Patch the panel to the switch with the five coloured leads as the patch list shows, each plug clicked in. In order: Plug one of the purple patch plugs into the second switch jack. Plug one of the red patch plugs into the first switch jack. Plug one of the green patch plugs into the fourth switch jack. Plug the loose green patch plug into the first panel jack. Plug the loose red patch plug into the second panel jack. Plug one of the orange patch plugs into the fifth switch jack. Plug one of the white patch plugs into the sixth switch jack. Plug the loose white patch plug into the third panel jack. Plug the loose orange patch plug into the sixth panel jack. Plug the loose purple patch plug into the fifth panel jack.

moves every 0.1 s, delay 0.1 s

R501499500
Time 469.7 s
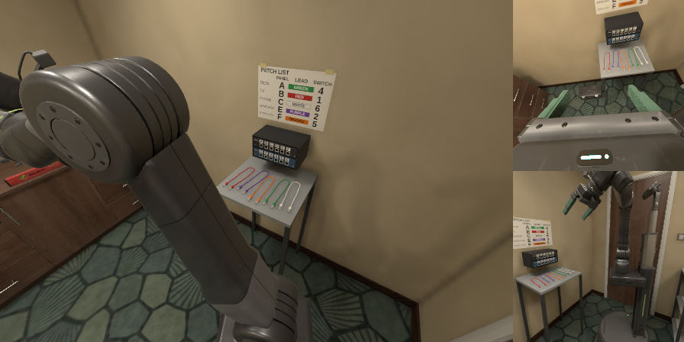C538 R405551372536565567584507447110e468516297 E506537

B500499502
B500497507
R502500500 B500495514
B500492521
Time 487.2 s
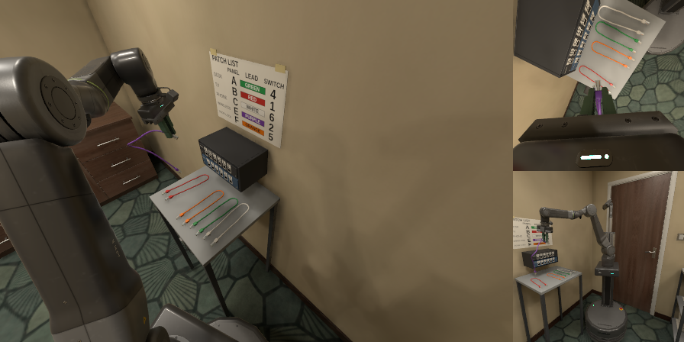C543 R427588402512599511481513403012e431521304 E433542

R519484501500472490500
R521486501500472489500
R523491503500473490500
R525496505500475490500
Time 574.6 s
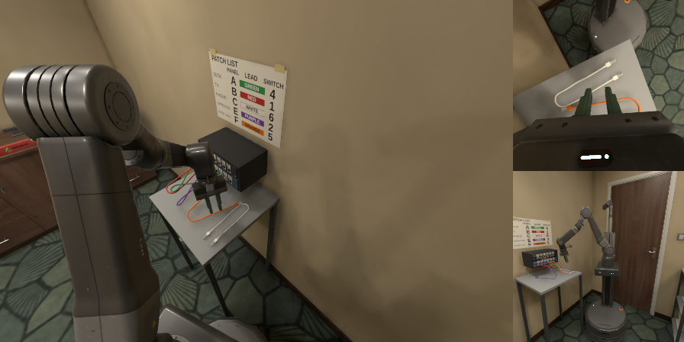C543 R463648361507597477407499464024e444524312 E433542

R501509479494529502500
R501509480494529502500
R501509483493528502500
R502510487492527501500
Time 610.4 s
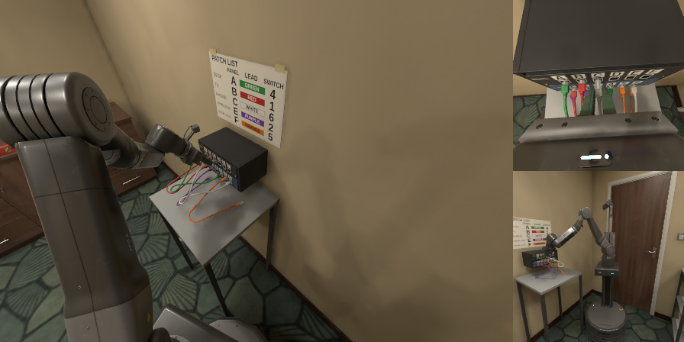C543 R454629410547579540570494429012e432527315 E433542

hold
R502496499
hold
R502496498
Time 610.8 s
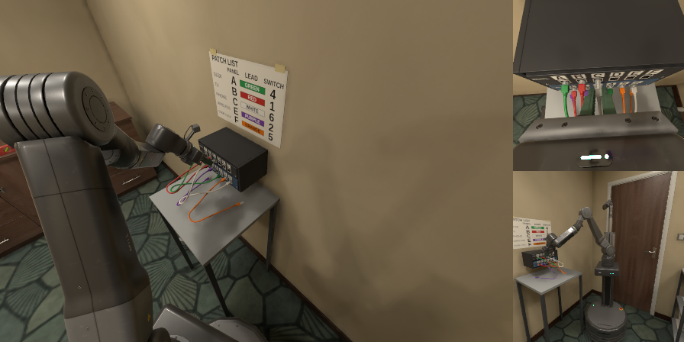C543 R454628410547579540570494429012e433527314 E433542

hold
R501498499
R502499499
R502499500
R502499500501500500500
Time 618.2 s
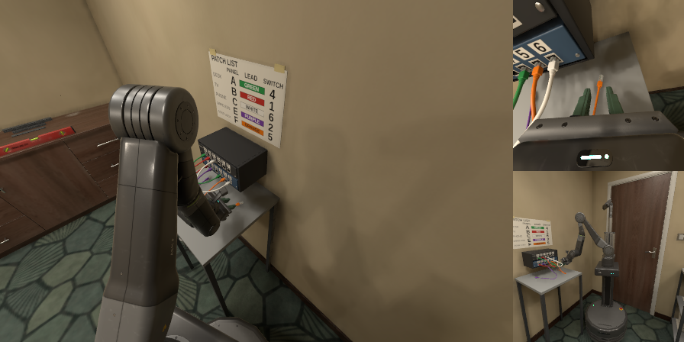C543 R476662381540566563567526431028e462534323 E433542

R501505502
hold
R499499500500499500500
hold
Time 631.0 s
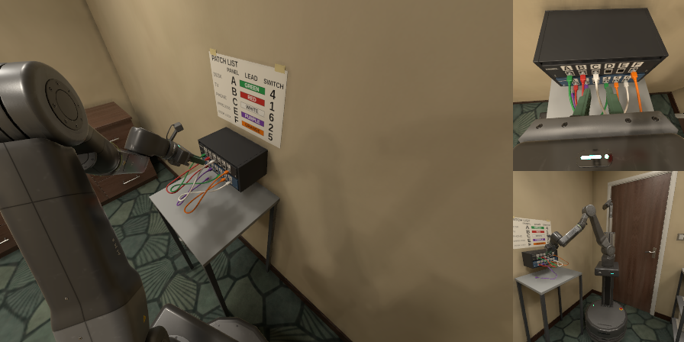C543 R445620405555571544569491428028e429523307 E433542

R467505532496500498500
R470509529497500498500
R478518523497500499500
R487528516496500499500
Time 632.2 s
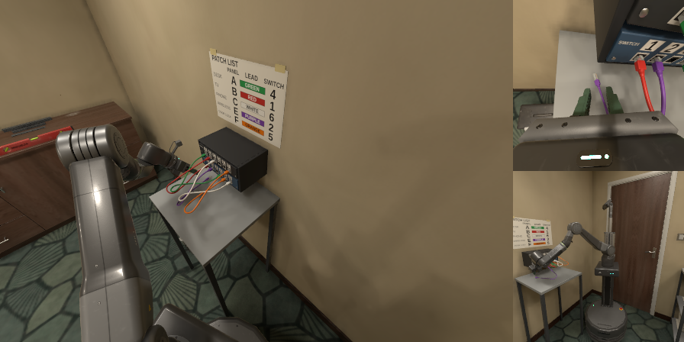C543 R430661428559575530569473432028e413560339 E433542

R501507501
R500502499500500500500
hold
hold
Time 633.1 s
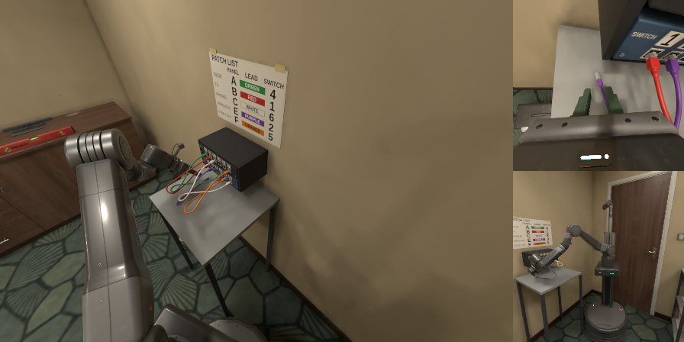C543 R431664429558576529569473433028e413564341 E433542

hold
R500499499
hold
R501500499
R504502500
R507506503500499500500
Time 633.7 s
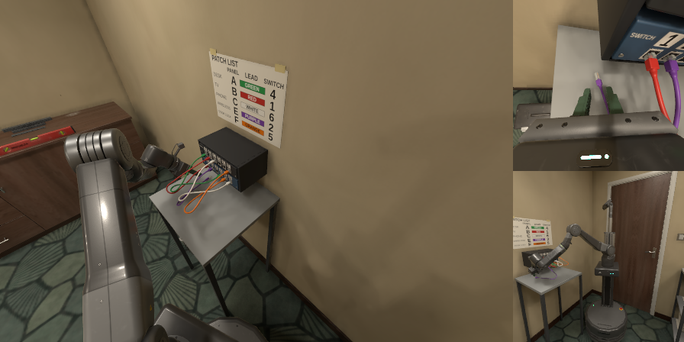C543 R431664429558576529569473433028e413564341 E433542

R511510505500498500500
R514513506500498500500
R514513506500498500500
R510511504
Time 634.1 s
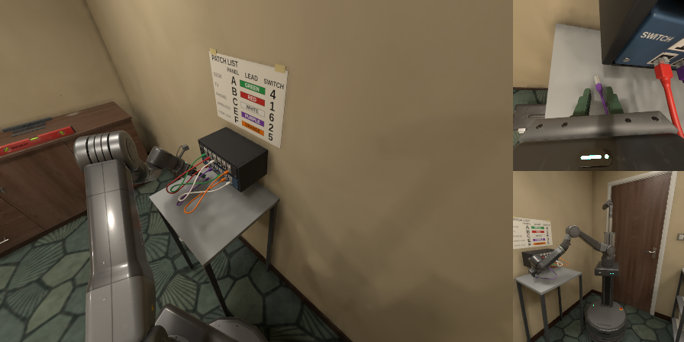C543 R435668431558576530570472434028e415567343 E433542

R507508502
R505505501
R503503501
R502501500
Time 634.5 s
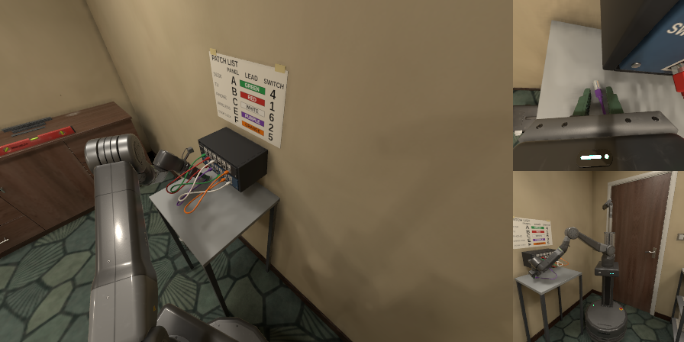C543 R439673433558576530571472435028e417570345 E433542

R501500499
hold
R500499499500500500497
R500499499500500500496
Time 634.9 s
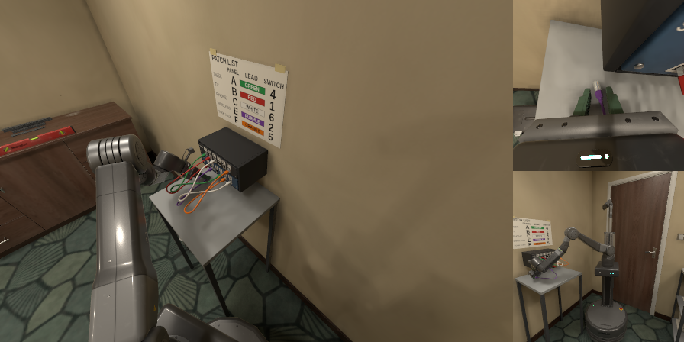C543 R439673433558576530571472435028e417571346 E433542

hold
R500499498500500500497
hold
R501499499501500500497
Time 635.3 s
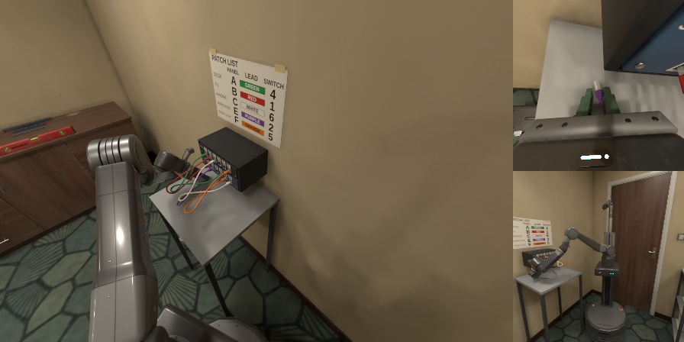C543 R439673433558576530571472435021e417571346 E433542

hold
R501498499500500500497
hold
R500499499500500500497
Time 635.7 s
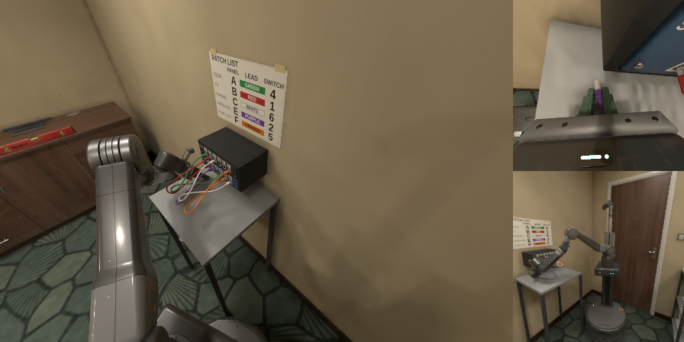C543 R439673433558576531571472435015e417571346 E433542

hold
hold
hold
R498495499
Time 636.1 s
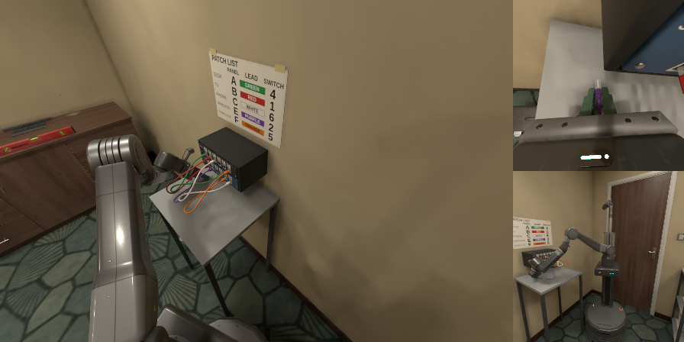C543 R439673433558576530571472435013e417571346 E433542

R496492499
R495496498501500501500
R495504498502500503500
R497505499506500507500
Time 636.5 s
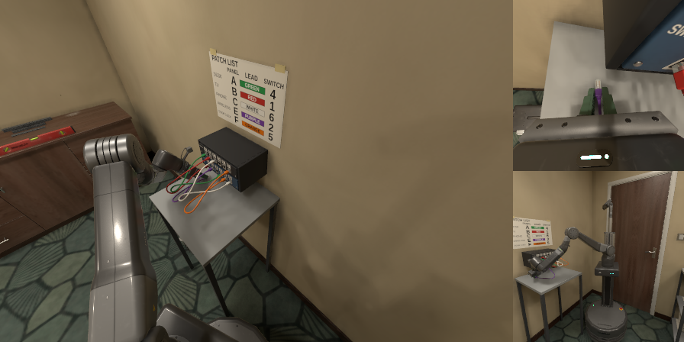C543 R437672433557576531571473435013e416570345 E433542

R500503499510500511500
R502502498511500512500
R501503498510500511500
R500503499506500508500
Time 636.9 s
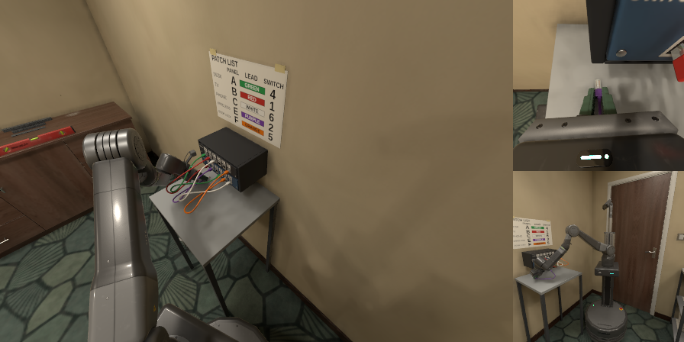C543 R437674433545579542574494433013e419565344 E433542

R500503499
R501502499501499501500
hold
R501501498500500500500
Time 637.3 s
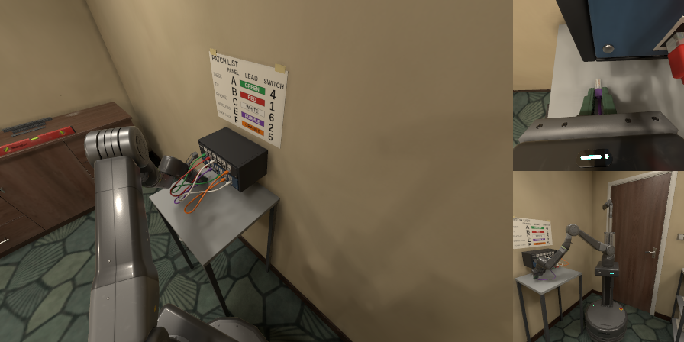C543 R437675433541579546574500433013e421564344 E433542

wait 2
R501501498500500500493
R500501498500500500493
R496497497500500500493
R490492495
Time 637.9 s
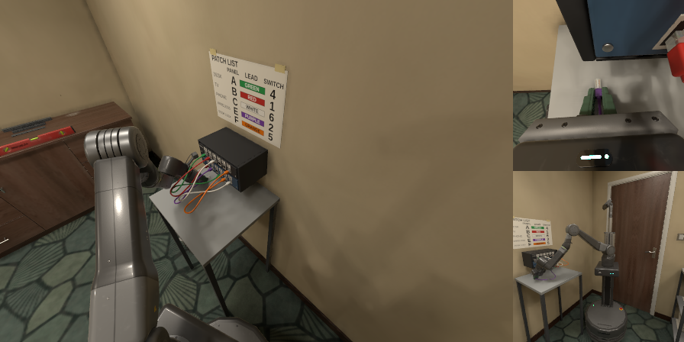C543 R436675433542579545574500432013e421564344 E433542

R481482492
R475472490
R473463488
R475456488
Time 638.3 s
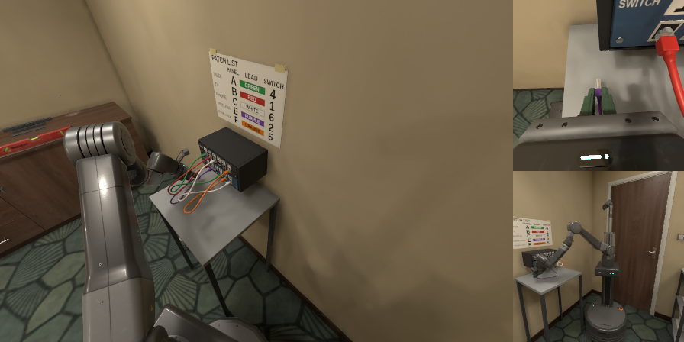C543 R427666430542579546574500433012e417559339 E433542

R480451489500501500500
R484449490500502500500
R489448489
R494449485499502500500
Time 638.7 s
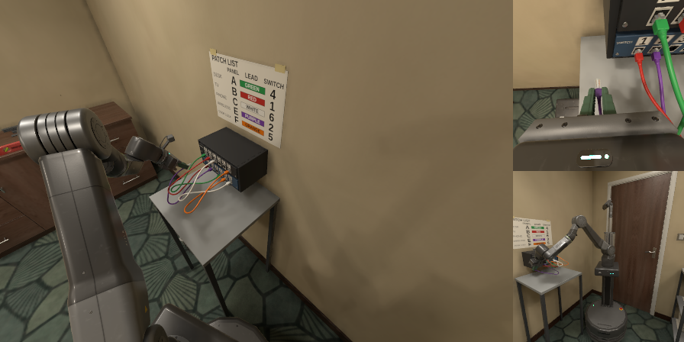C543 R419645426542579545573500431012e414547329 E433542

R502452480
R509455476500502500500
R518463471500502500500
R526474467500502500500
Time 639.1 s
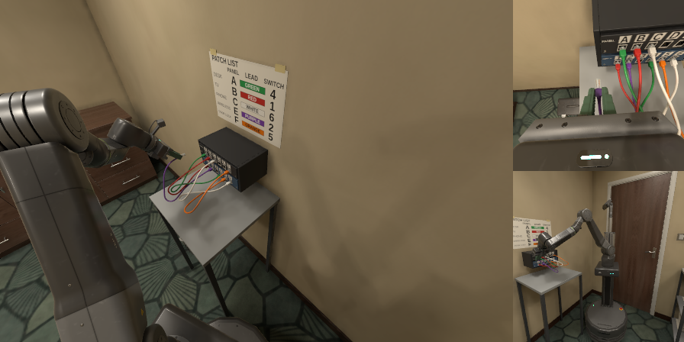C543 R420625417543579544571500430012e417534317 E433542

R533485465
R538492464
R543496467
R545498472
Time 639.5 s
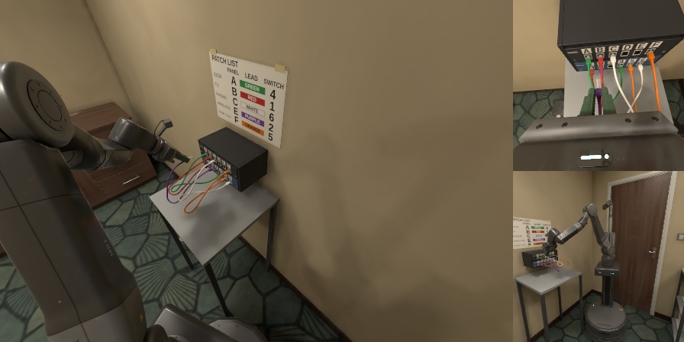C543 R435619402544579543570500429012e425522305 E433542

R546501480
R545503488501499499500
R538508495502497498500
R528513498503496497500
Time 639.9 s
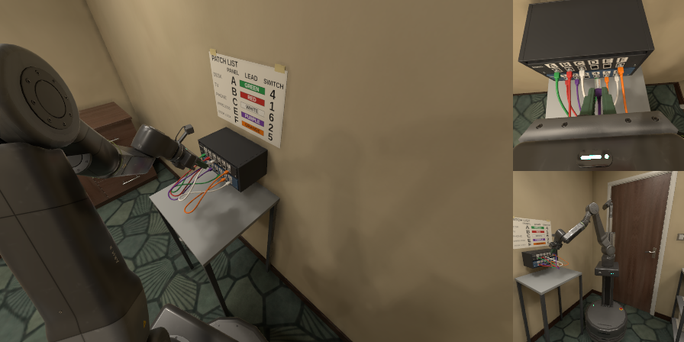C543 R454620395544578544571500430012e435517298 E433542

R517516501504495496500
R509516502504495496500
R506513503503496497500
R506508504502497499500
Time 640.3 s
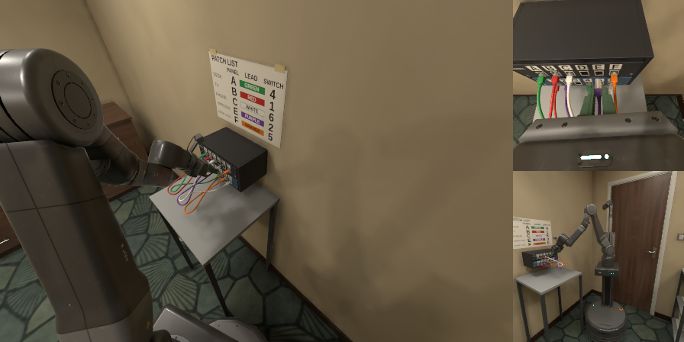C543 R461627395545573551576499435012e439518302 E433542

R505504503
R504500502501499500500
R503498502
R503499502
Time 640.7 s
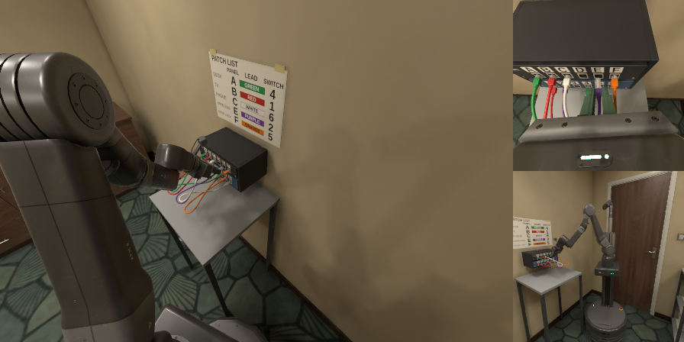C543 R464629397544572554577500437012e441520304 E433542

R503499502
R503499502
R502500500
R502501499
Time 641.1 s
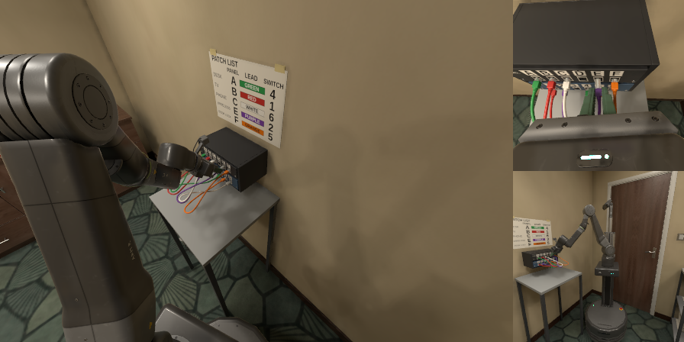C543 R465628398544572554577500437012e442520305 E433542

R502502499
R503502499
R503502499
R502502498
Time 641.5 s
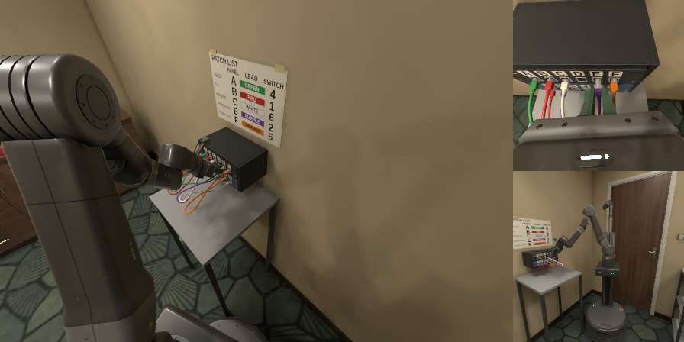C543 R465629398544572554578500437012e442520305 E433542

R501501498497504502500
R501500499495507504500
R501500499495507504500
R500499499495507504500
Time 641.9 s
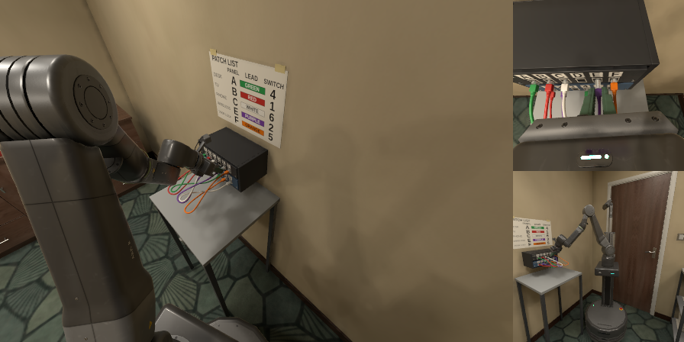C543 R466629399544576548574500433012e441520306 E433542

R500499500
R501499500
R501499500
hold
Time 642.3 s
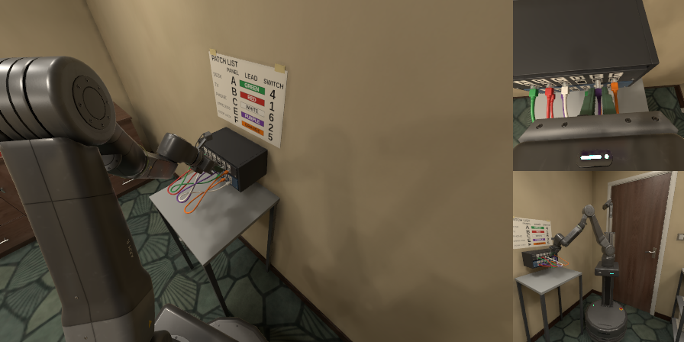C543 R465629399544578544570500429012e440521306 E433542

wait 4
R499500499
hold
R499500499499500501500
hold
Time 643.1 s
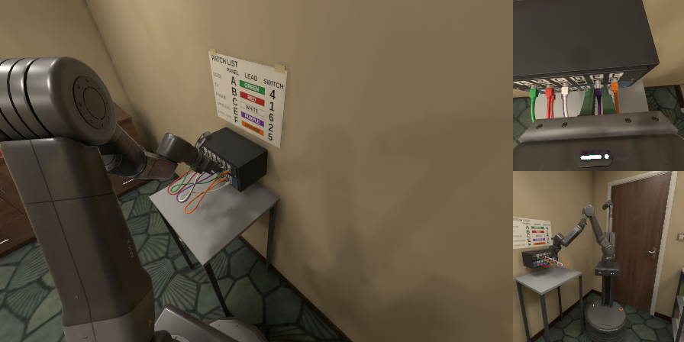C543 R465629399544578544570500429012e439521307 E433542

hold
R502499501
R504499503
R505499504
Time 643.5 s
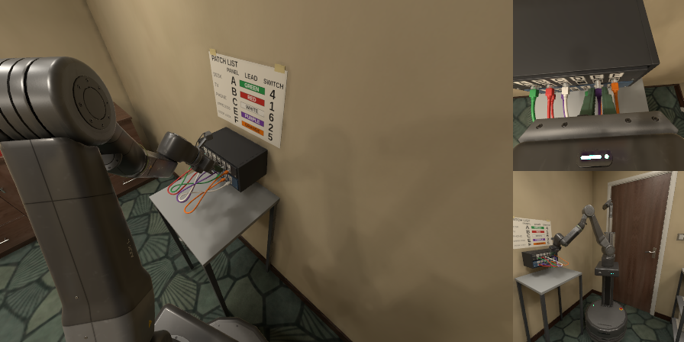C543 R465629400544579543570500429012e440521307 E433542

R505499504
R505499504
R504499504
R504500504
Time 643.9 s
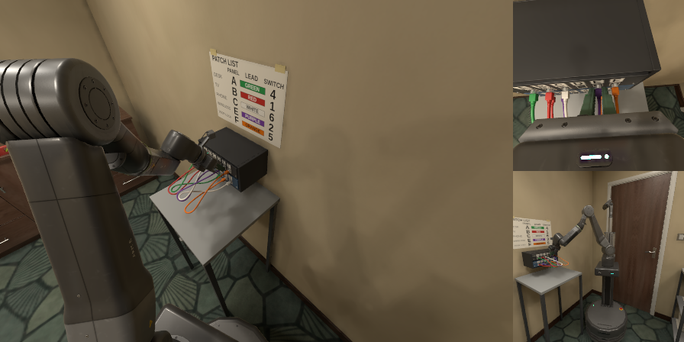C543 R467628401543579542570500429012e441522308 E433542

hold
R502500502
R500500500
R499500498
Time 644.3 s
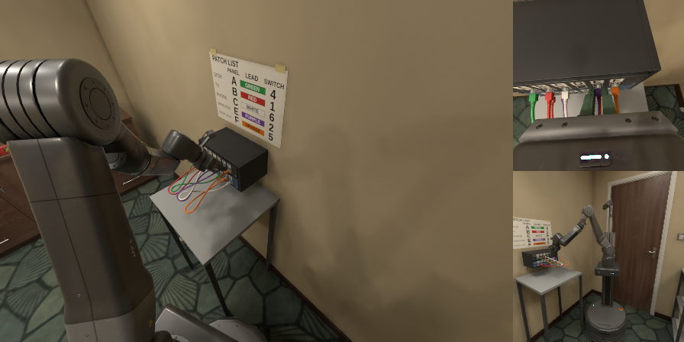C543 R467628401543580542570500429012e441522308 E433542

R498500496
R498500496
hold
hold
